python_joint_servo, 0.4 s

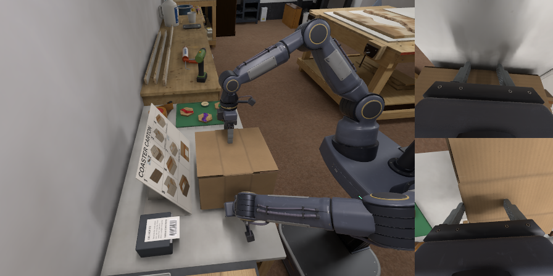R joints 14 38 5 74 -18 65 7, 556 -313 1020, 2 12 -99, 17 98 12, 91. L joints -3 81 24 52 -22 53 -77, 597 -66 844, -8 -43 -90, 99 -17 0, 60. Torso joints 583. Base. Camera 787 296 1591, -17 -72 -68, -97 25 -3
right.servo_j([0.245, 0.664, 0.096, 1.294, -0.309, 1.141, 0.120])
right.gripper.move(0.091)
left.servo_j([-0.052, 1.417, 0.418, 0.912, -0.382, 0.930, -1.347])
left.gripper.move(0.060)
torso.move(0.583)
base.move(0.000, 0.000, 0.000)

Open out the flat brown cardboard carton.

right.servo_j([0.114, 0.707, 0.059, 1.312, -0.372, 1.122, 0.263])
right.gripper.move(0.090)
left.servo_j([0.092, 1.373, 0.557, 0.959, -0.289, 0.959, -1.486])
